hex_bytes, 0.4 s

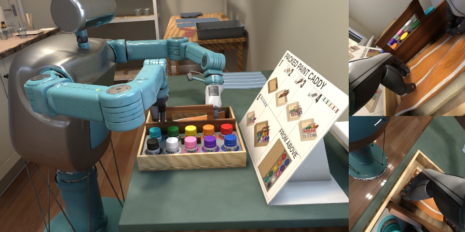R -92 489 919, -7 88 -46, 13 47 87, 0, tips 14 43 125, 22 47 125, 4 48 126. L 96 490 950, 0 100 0, 3 0 100, 33, tips 15 -25 123, 21 -73 125, 4 -73 125. Base. Camera 518, -3 42 90, 100 7 0

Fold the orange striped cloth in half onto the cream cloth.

8017F37E7800800800FFF7FF8147FA8008008008008008007FF8087F6800800800AA78018318138007F08047FF80780D800800800
